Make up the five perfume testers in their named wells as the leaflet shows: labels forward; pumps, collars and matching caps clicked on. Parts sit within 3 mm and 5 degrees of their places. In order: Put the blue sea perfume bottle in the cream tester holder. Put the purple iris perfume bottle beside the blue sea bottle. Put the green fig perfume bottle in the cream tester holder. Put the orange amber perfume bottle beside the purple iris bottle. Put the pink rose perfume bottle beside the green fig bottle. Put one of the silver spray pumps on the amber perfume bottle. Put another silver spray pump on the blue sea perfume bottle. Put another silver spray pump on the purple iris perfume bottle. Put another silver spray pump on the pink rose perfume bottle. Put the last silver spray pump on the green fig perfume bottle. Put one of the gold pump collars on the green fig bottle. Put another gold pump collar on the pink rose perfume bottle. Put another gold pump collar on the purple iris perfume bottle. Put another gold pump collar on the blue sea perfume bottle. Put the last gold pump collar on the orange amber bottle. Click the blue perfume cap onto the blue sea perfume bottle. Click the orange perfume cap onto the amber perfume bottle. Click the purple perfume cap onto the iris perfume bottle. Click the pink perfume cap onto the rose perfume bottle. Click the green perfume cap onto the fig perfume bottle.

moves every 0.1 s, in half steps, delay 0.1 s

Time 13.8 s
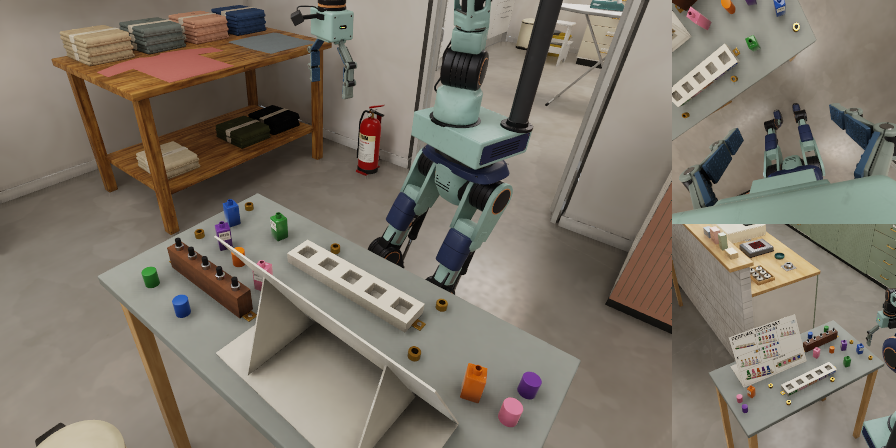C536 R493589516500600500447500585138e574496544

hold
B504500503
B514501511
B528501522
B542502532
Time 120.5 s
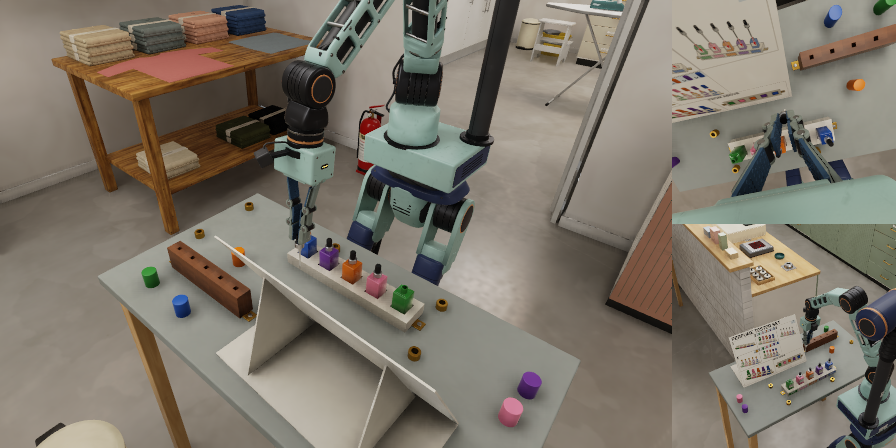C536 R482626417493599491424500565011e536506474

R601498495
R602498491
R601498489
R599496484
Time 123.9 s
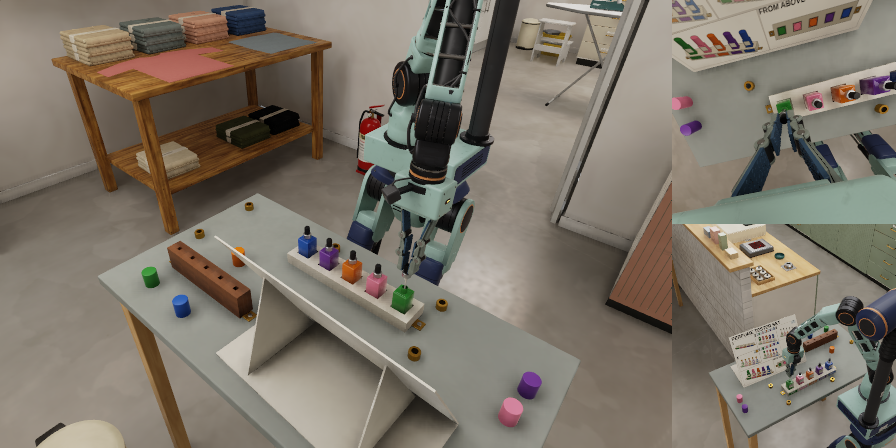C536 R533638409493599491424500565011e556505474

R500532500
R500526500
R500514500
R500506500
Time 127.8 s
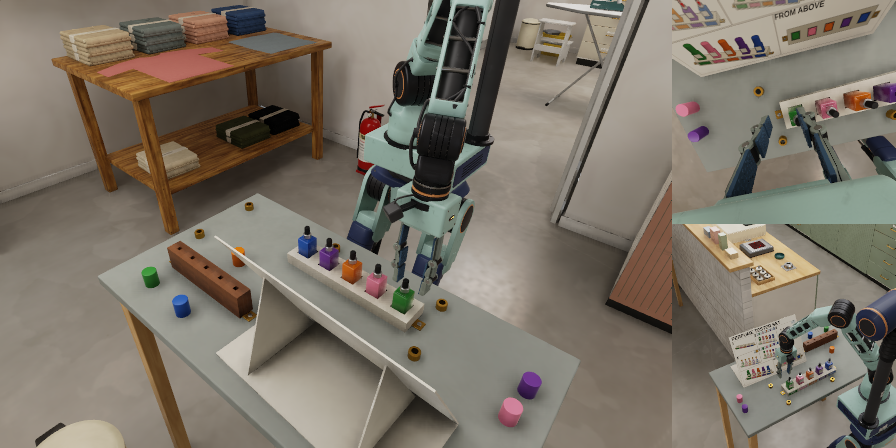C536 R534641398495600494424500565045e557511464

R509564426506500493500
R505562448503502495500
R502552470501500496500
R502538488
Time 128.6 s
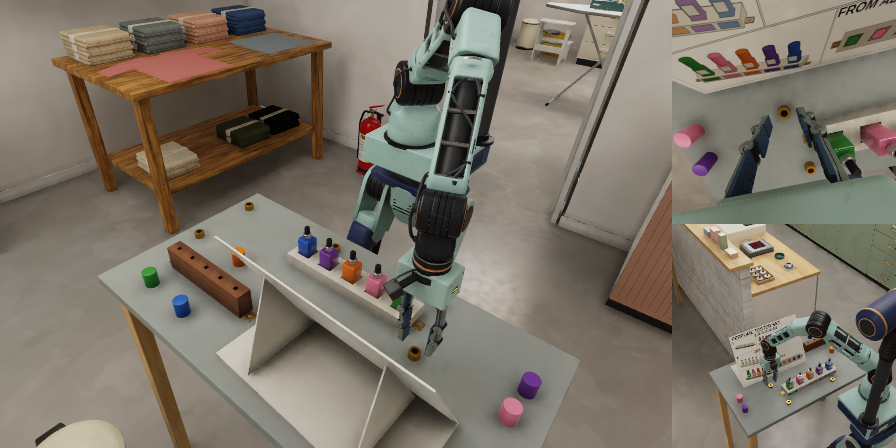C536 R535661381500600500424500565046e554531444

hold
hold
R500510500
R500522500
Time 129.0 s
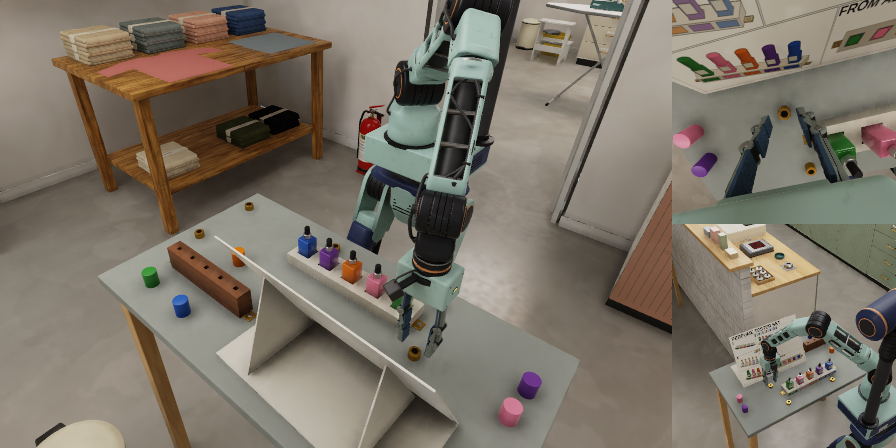C536 R535661381500600500424500565046e554531444

R500530500
R500530500
R500522500
R500514500
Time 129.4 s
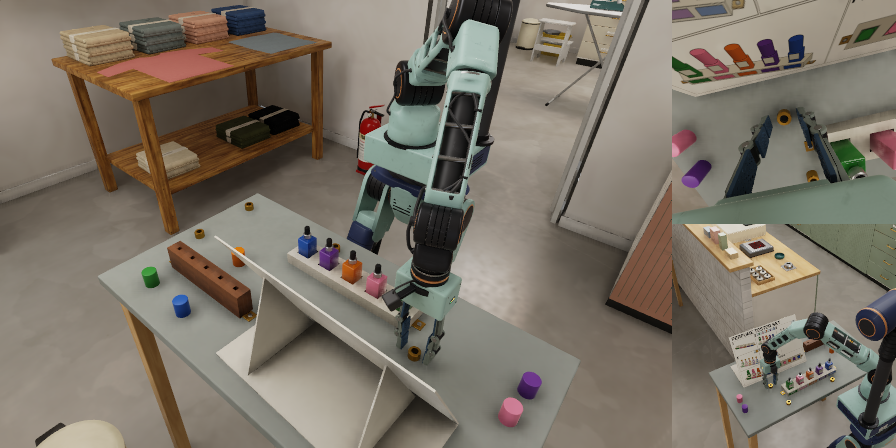C536 R535667382500600500424500565046e554535442

hold
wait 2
R500500500500500500467
hold
hold
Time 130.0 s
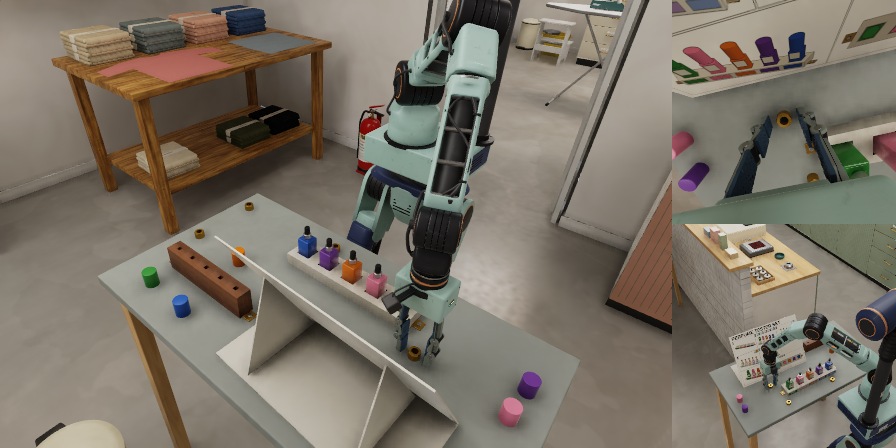C536 R535668381500600500424500565045e554536441

hold
hold
hold
hold
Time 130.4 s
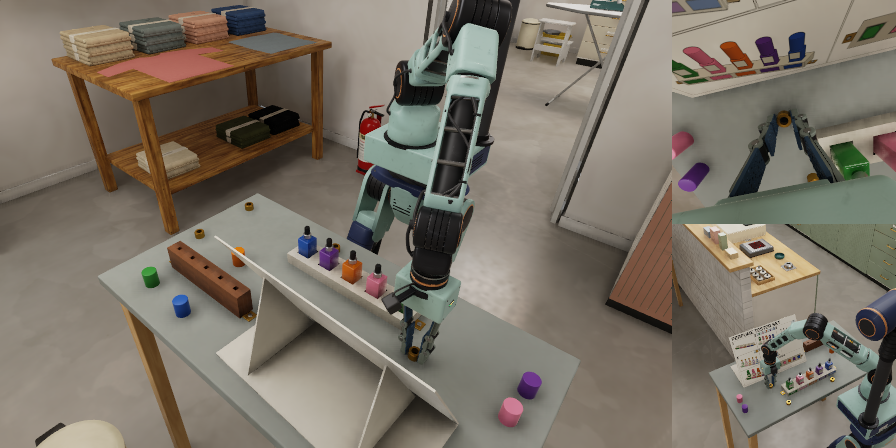C536 R535668381500600500424500565024e554536441

hold
R500488500
R500470502
R500446510
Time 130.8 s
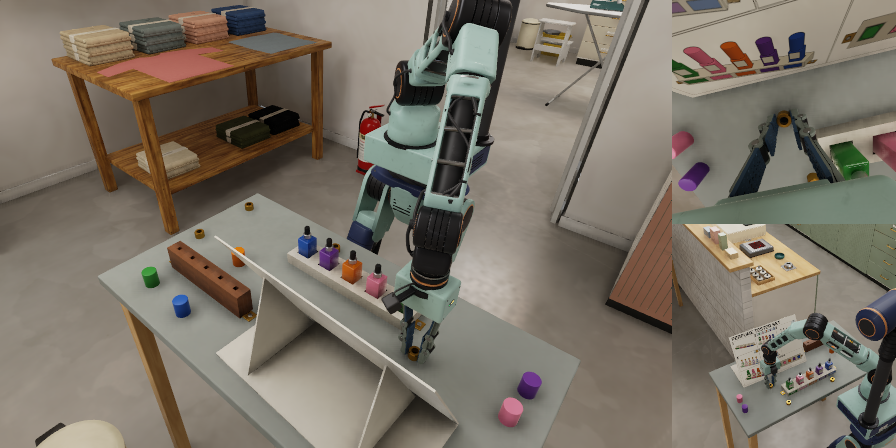C536 R535668381500600500424500565024e554535441

R497430524
R495420544
R491422561
R489426573e504432568
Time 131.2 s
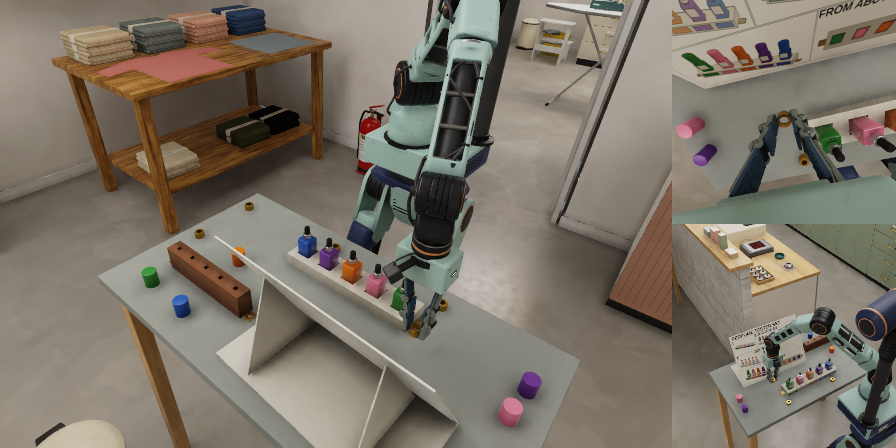C536 R535653387500600499424501565024e554524450

R489430581
R491450574
R491480561
R494506540
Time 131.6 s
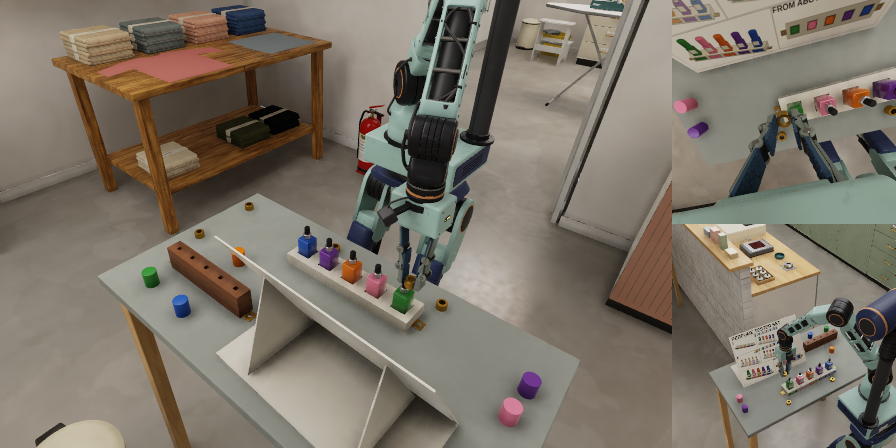C536 R533639403500600498424501565024e554510466

R497520516
R500520502
R500514498
hold
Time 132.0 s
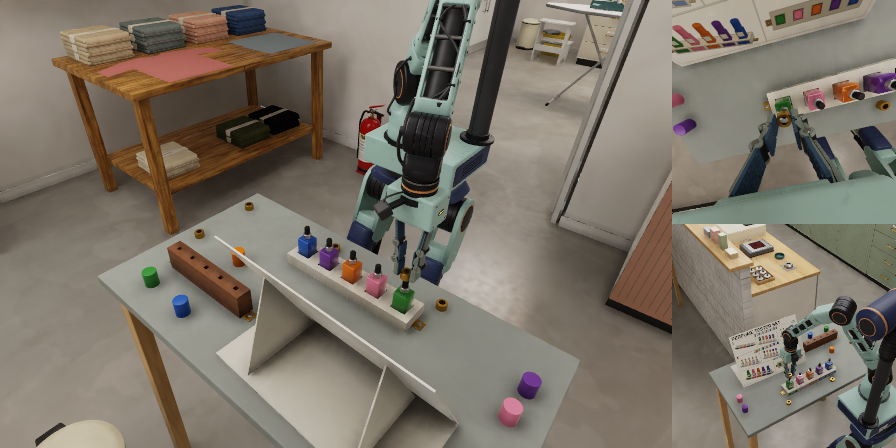C536 R532641408500600500424500565024e553509467

R500502500
hold
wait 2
R500502502
R500506502
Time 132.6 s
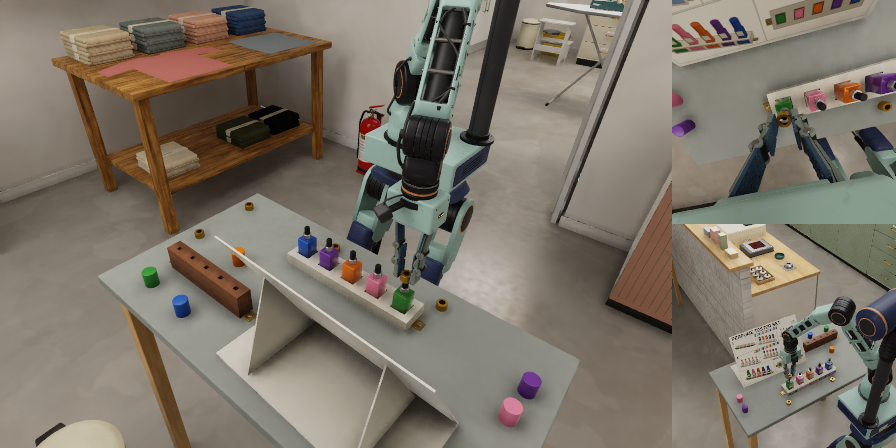C536 R532642408500600500424500565024e553509466

R500510502
R500510502
R502510500
R502510500
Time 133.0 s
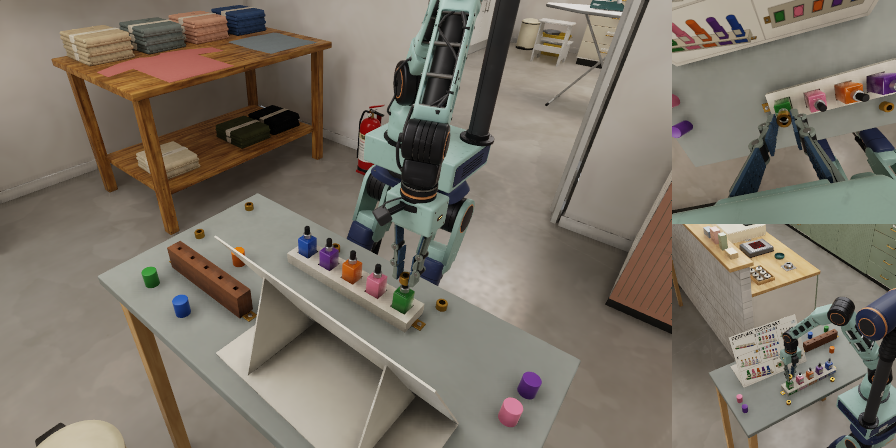C536 R532644408500600500424500565024e553510465

R500512500
R500512500
R500510500
R500510500
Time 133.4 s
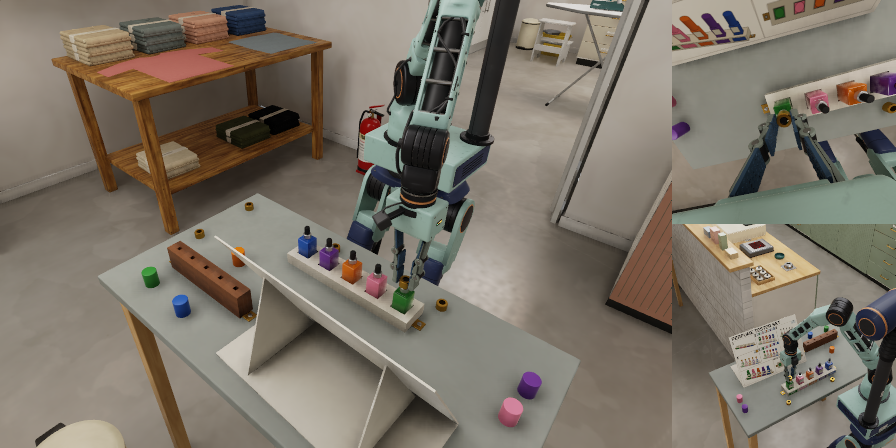C536 R532647408500600500424500565024e553511464

R500510500
R500510500
R500510500
R500510500
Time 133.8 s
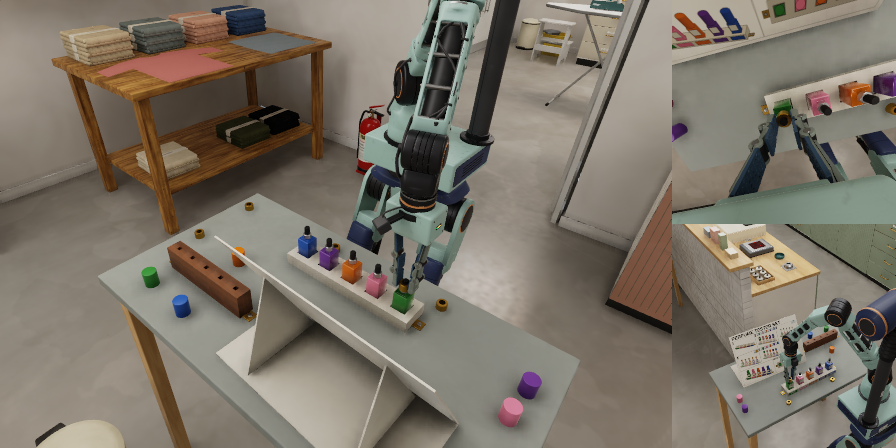C536 R532649408500600500424500565024e553512462

R500510500
R500510500
R500510500
R500514500
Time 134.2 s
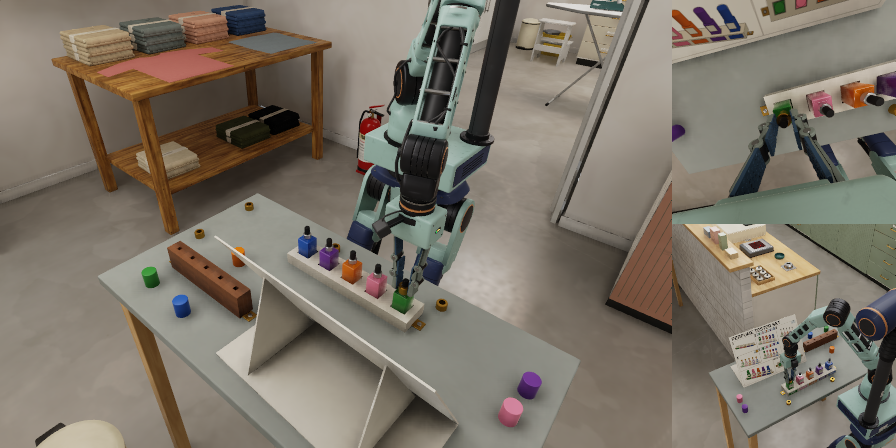C536 R532651408500600500424500565024e553513461

R500518500
R500522500
R500526500
R500502498
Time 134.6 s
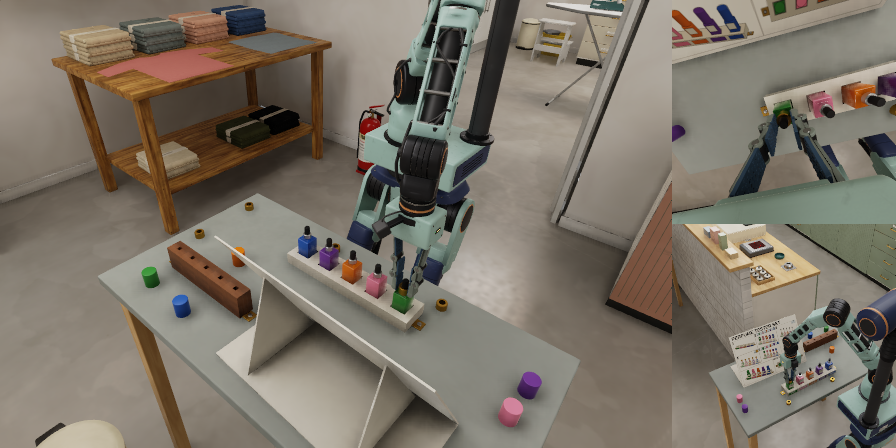C536 R532651408500600499424501565024e552513461

R500498500
hold
hold
hold
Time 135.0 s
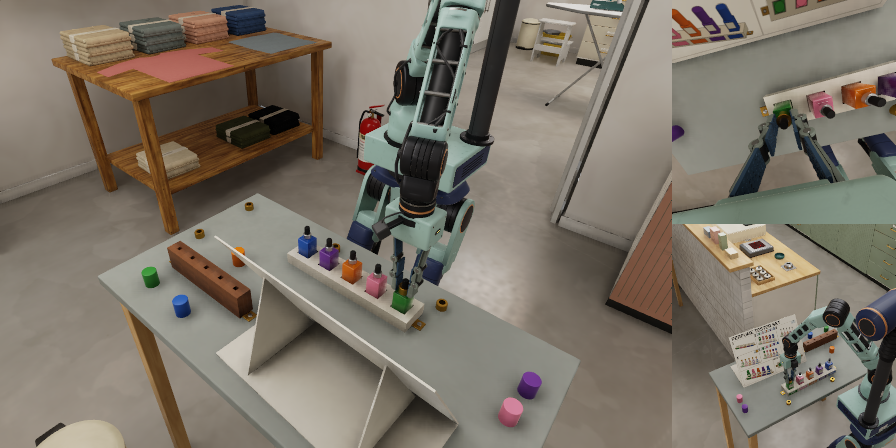C536 R532651408500600500424500565024e553513461

hold
R500500500500500500522
R500500502
hold
hold
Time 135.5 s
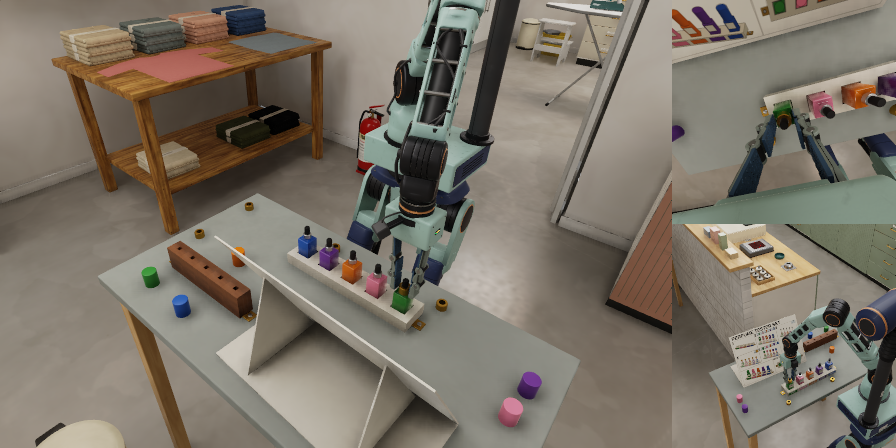C536 R532651408500600500424500565031e552513461

R500498500
R500482500
R502462500
R512444502
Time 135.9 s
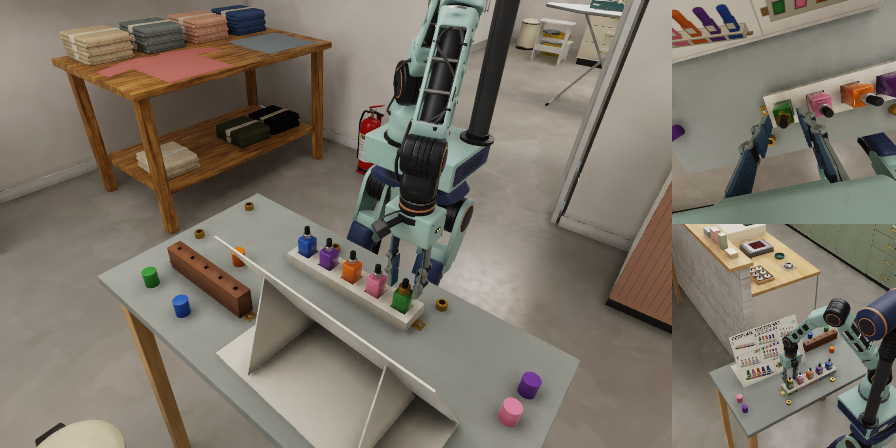C536 R532651408500600500424500565046e553512462

R525440507
R550478513
R574526518
R582560519
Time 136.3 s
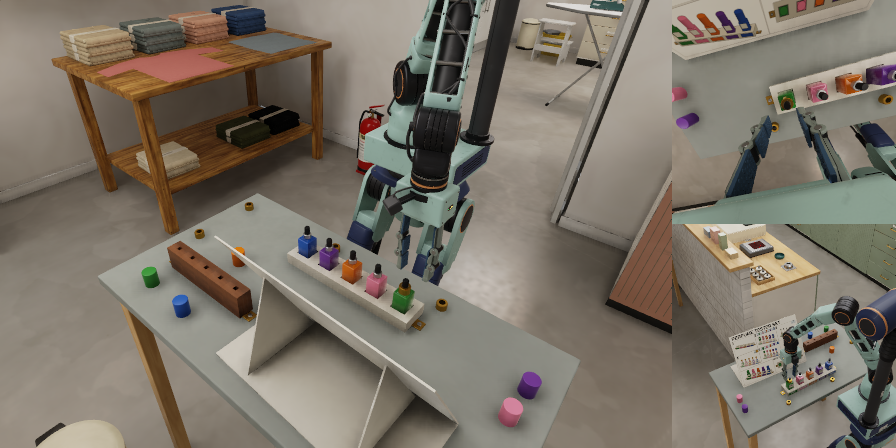C536 R538640410500600499424501565046e555507470

R576568518
R552566513
R531556509
R514542503
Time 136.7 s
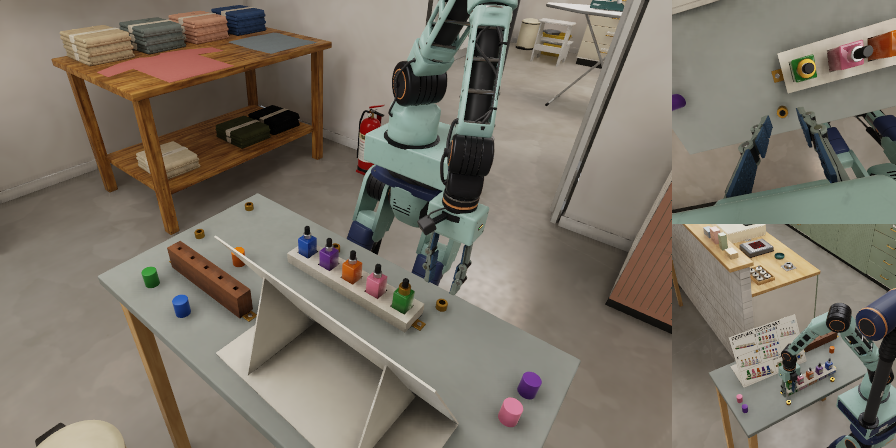C536 R553652413500600500424500565046e563512464

R504528501
R500516500
R500508500
R500504500
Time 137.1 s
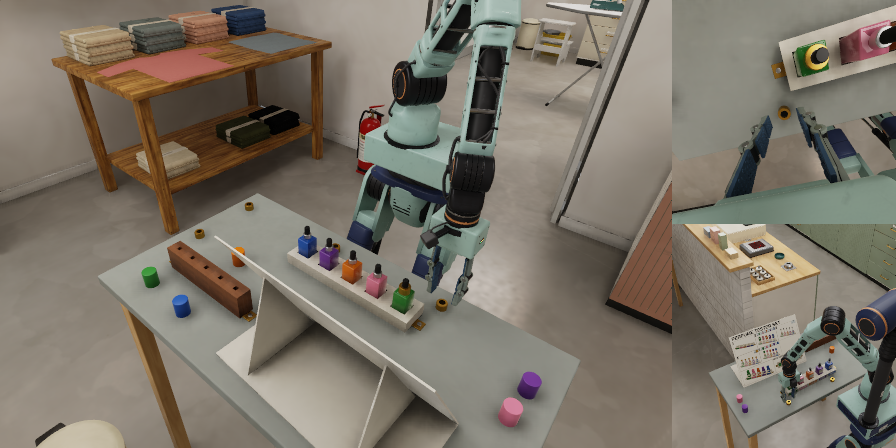C536 R555660414500600500424500565046e563516460

hold
hold
hold
R500510500
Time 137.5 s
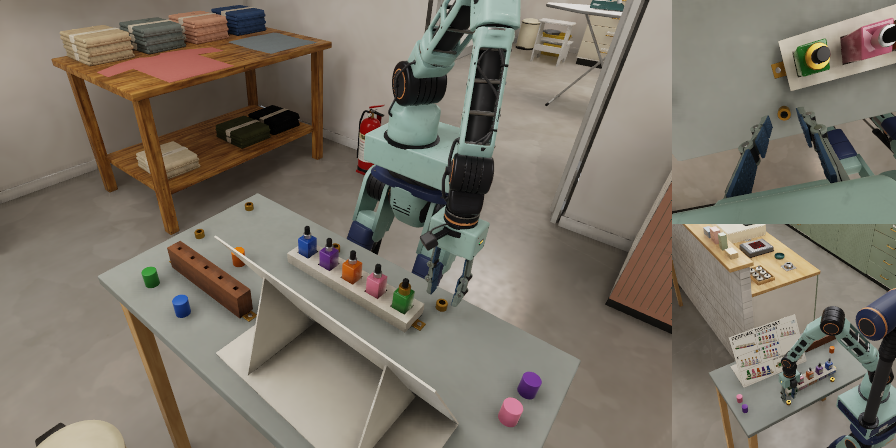C536 R555661414500600500424500565046e563516459

R500522500
R500528498
R500528500
R500522500
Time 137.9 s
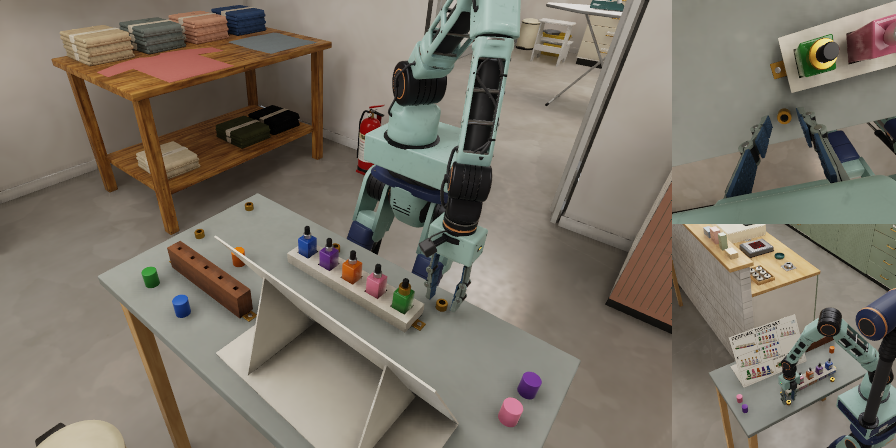C536 R555666414500600500424500565046e563518457

R502514500
R500506500
hold
hold
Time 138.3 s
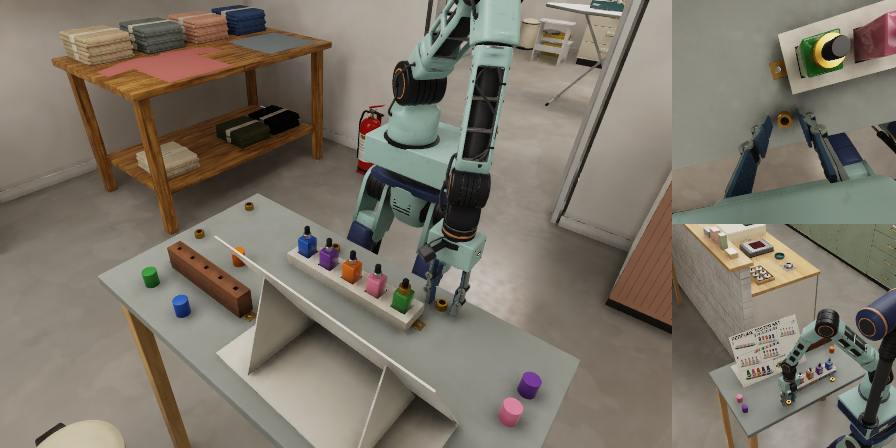C536 R555668414500600500424500565046e563520454

hold
R500500500500500500466
hold
hold
hold
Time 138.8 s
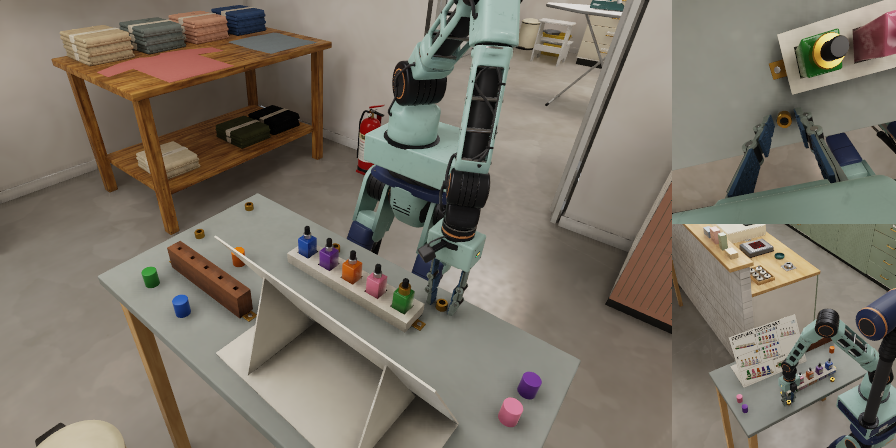C536 R555669414500600500424500565032e563520454

hold
hold
R500496500
R500480500
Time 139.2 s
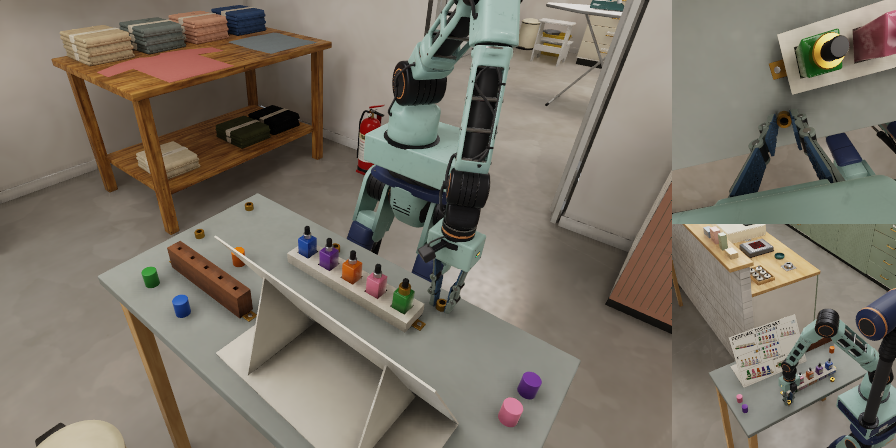C536 R555668414500600500424500565023e563520454

R495462503
R481448514
R462440525
R444440533
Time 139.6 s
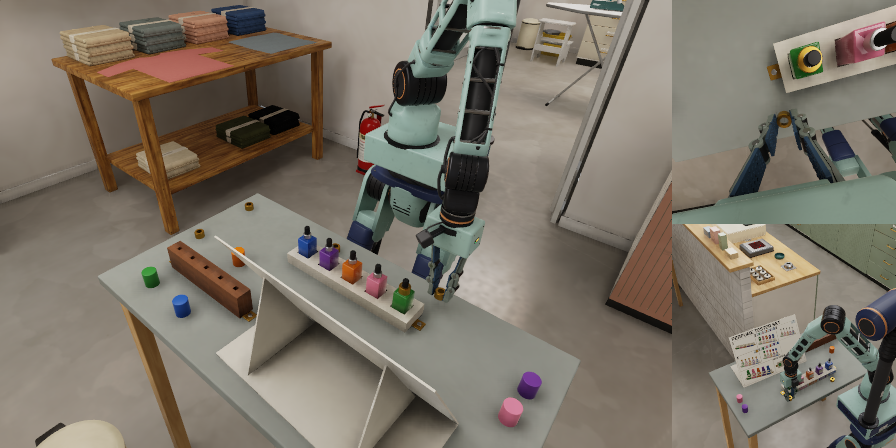C536 R552659416500600499424501565023e562515460

R431444536
R423446527
R419448514
R417452497
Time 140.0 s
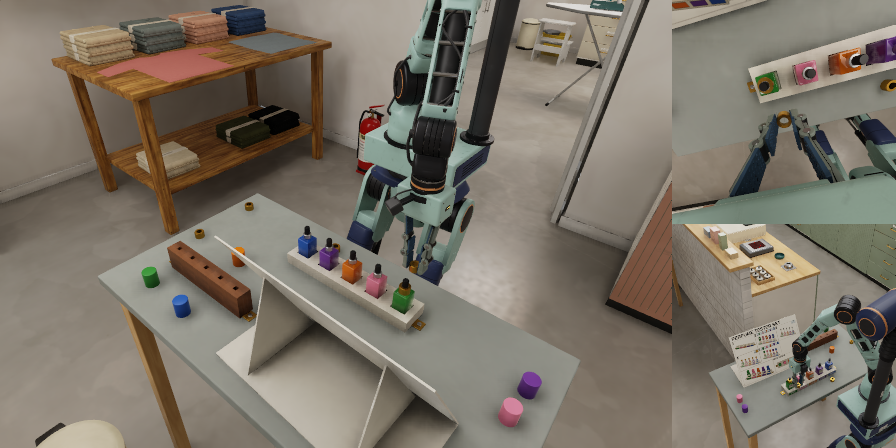C536 R537647422501600499424501565023e554506471

R420456483e480494508
R430472481
R450492485
R475510491
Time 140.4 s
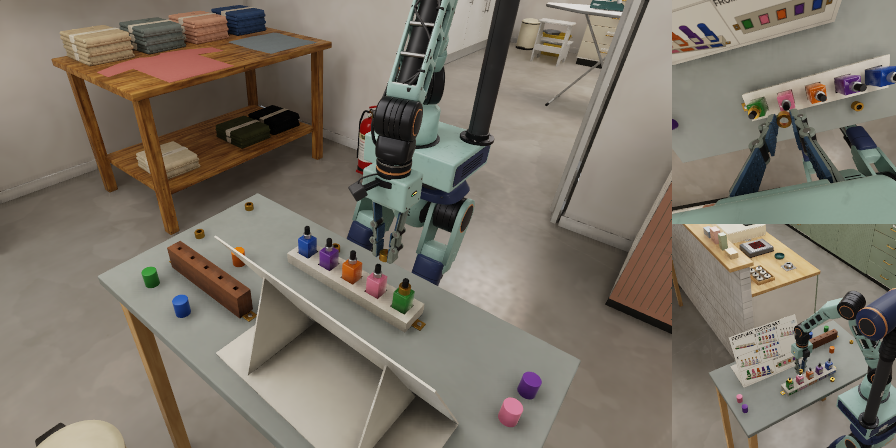C536 R521639420501600500424501565023e548504474

R495518497
R500516500
R500508500
hold
